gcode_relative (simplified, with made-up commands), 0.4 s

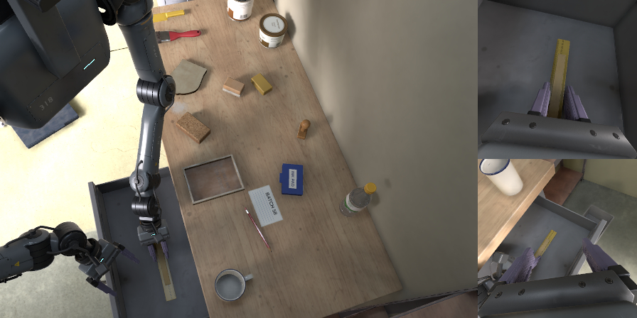R 375 -258 896, 62 4 -79, 6 -100 0, 94. L 386 -137 697, 51 -40 -76, -61 -79 0, 30. Base. Camera 660 -250 2100, -17 37 -91, 82 57 7

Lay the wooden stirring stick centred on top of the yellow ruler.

T2 G91 G1 X-0.2 Y0.3 Z79.8 A0.0 B0.0 C0.0 S72.4
